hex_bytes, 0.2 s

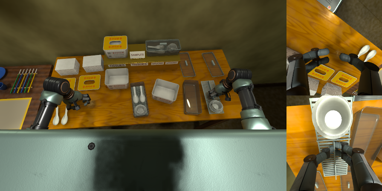R 454 727 328, 0 100 0, -100 0 -5, 0, tips 0 -7 145, 12 7 146, -12 7 146. L -361 686 251, -1 100 0, -84 0 -55, 23, tips 0 21 130, 12 -19 131, -12 -19 131. Base. Head 0 65. Camera 834, 0 91 42, 100 0 0

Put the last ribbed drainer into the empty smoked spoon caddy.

80398D7B67E47F688CFF2800800800800800800800800800800800800800800800D24800800800800800800800800800800800800800800
